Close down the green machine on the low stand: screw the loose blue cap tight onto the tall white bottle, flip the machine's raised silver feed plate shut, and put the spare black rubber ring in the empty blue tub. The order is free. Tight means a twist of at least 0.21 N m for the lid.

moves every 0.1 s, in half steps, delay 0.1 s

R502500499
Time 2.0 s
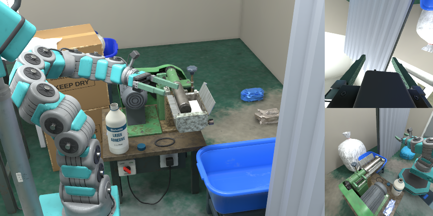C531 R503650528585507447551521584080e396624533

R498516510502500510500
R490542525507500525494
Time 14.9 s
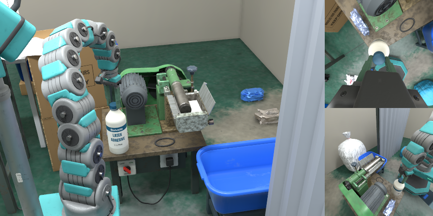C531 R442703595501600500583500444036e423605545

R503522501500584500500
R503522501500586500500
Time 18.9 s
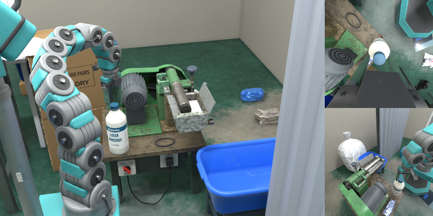C531 R443703595500600499434500425054e412613547

R504442498502498499496
R529448495505478497500
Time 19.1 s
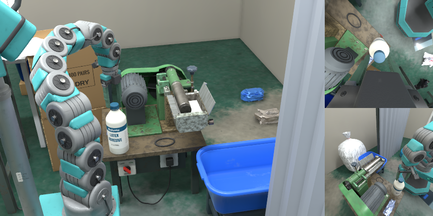C531 R443699595500600500433500425054e413611546

R557470493508456494490
R572496493509444491500
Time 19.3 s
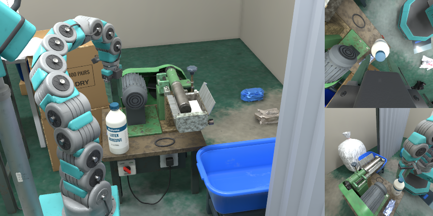C531 R447694595502600503443503418046e414608544

R575518491508438489495
R577530490509438487500
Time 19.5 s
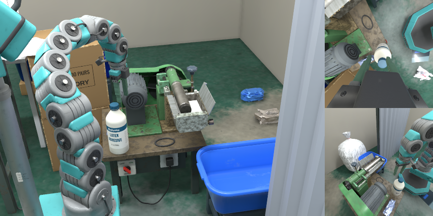C531 R455694594504600507462508408040e418605542

R574532492509438487496
R567538493509438482500
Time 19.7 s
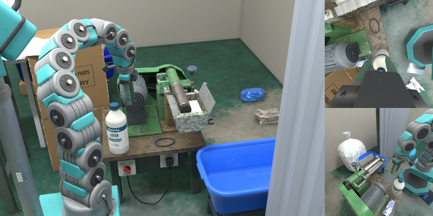C531 R463698593506599511485512402036e424604540

R562546500510438480500
R554558501508438479500
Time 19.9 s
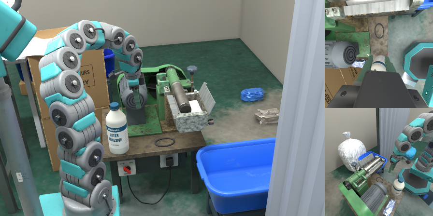C531 R470702593508598517509516402035e431604539

R545568507509438476497
R532584511508442474500
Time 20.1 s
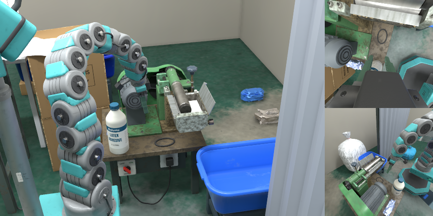C531 R476709594511597522533517407032e438605538

R520594519508446474500
R511600519507448472500
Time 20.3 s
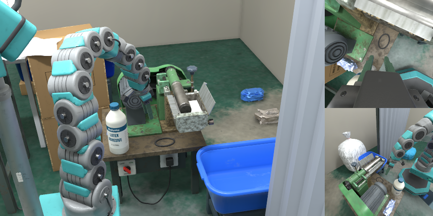C531 R479719596514595527554516417032e444608539

R508596521507452472500
R504586518506458475500
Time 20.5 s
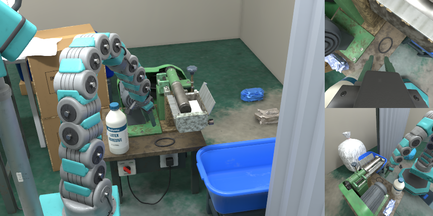C531 R480730598517593533570512429032e449614543

R502574514506464480500
R501554511506474484500
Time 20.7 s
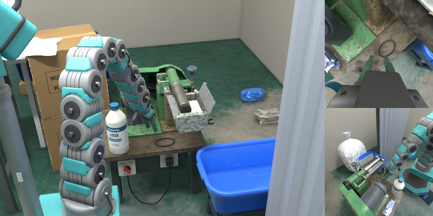C531 R481739600520591537580506441032e452621547

R502536508503482488500
R500522504501488493500
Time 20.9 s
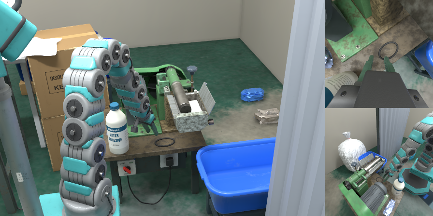C531 R481744602521589540586503448032e454626550

R501512502502494495500
R500506500
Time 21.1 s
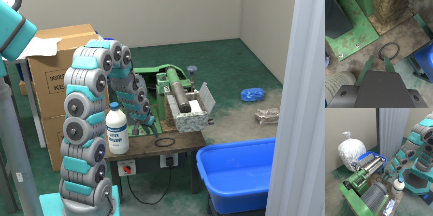C531 R481746602522588541588501452032e455628552

R499502498
hold
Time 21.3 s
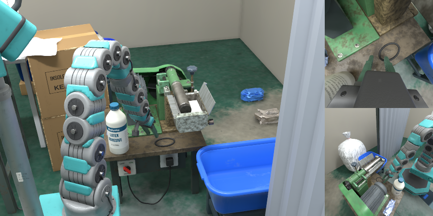C531 R481747602522588542588501452032e454629552

hold
hold
R506518504500498500500
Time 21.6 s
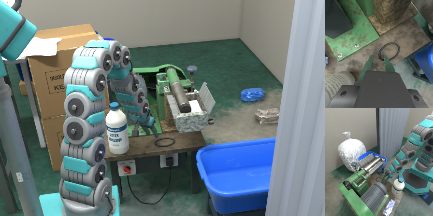C531 R481747602522588542588501452032e454629552

R511536510500496500500
R513542514
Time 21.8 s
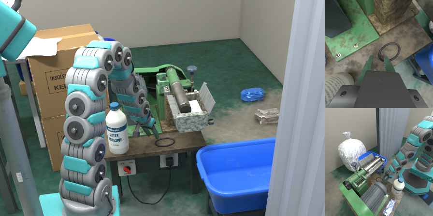C531 R482750603522588542588500453032e455630553

R511538515
R509528514
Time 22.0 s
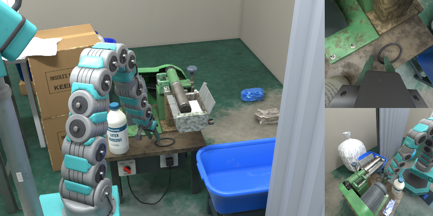C531 R483755605522588542588500453032e458634557

R505516511
R502508504
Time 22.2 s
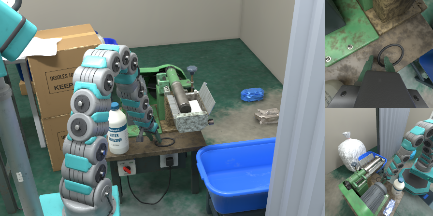C531 R484758606522588542589500453032e460637559

R500502500
R500498500502500499468
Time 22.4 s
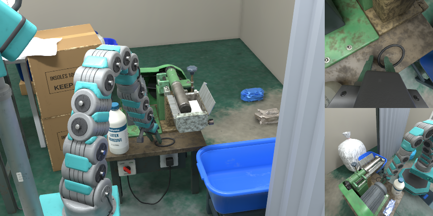C531 R484758606522588542589500453032e460638560

hold
hold
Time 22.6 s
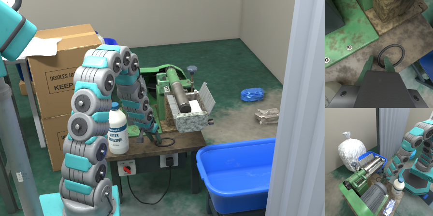C531 R484758607522588543589500453032e460638560

hold
hold
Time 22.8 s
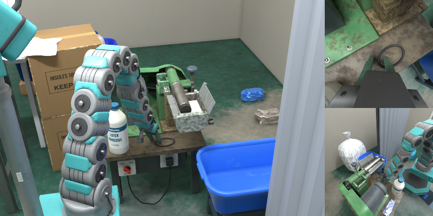C531 R484758607522588543589500453028e460638560

hold
hold
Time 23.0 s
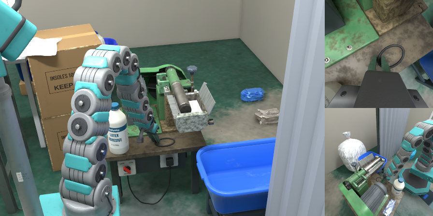C531 R484758607522588543589500453010e460639560

hold
hold
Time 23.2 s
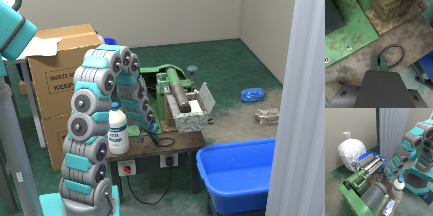C531 R484758607522588543589500453007e460639560

hold
R493474486
R489448468498500501500
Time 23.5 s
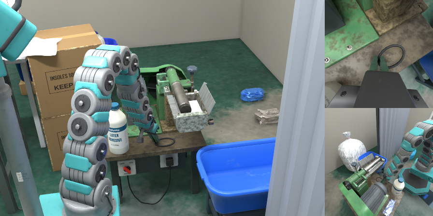C531 R484758606522588543589500453007e460639560

R489436443493502503500
R494440421488506508500
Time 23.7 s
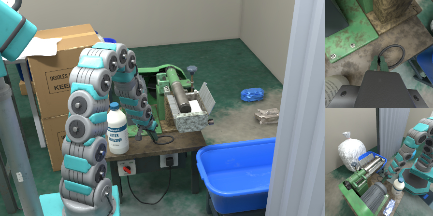C531 R483751602522588542588501453007e458634555

R502450406485510511500
R509464396482512513500
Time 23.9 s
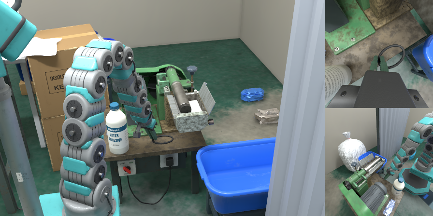C531 R482745592520590538587501451007e457627547

R517470395479514512500
R523474394479514512500
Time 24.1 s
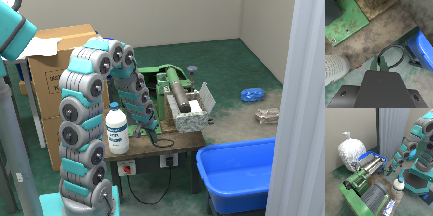C531 R484741581517593531585502447007e459621539

R535478397482516509500
R549482402485520505500
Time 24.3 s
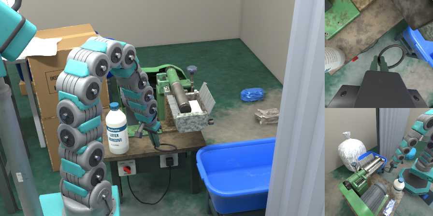C531 R487739570515596524582502442007e461618532

R569490417489522501500
R584496429496524495500
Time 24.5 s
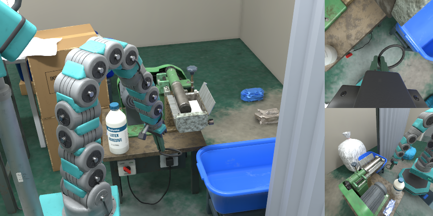C531 R493737560515597519577500436007e463615526

R597502448502524490500
R604506462505524487500
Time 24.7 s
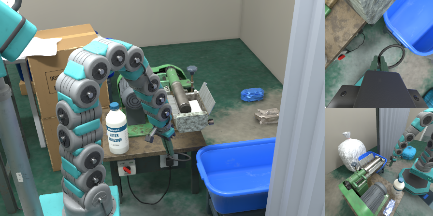C531 R503737554518597517571499430007e468615522

R607512474508524485500
R609516482510522484500
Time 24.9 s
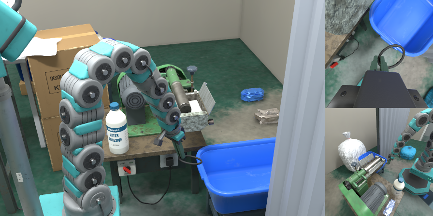C531 R514738550524596518565498424007e473617520

R609520486510520484500
R606526490508518485500
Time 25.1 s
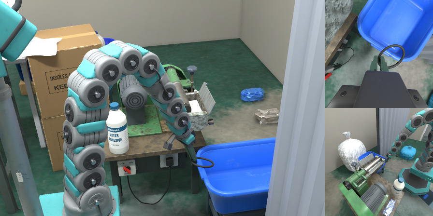C531 R526740549530594519558498419007e480619520

R603534498507516488500
R601538503506514490500
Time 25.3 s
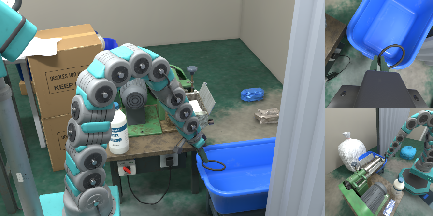C531 R538744548535592520553499415007e488624520

R598544511506512490500
R594548517506510493500
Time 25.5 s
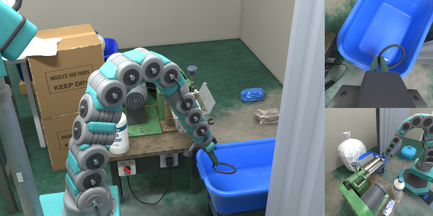C531 R549748549538590520549499413007e496629522

R591550523504508494500
R586554523502506495500
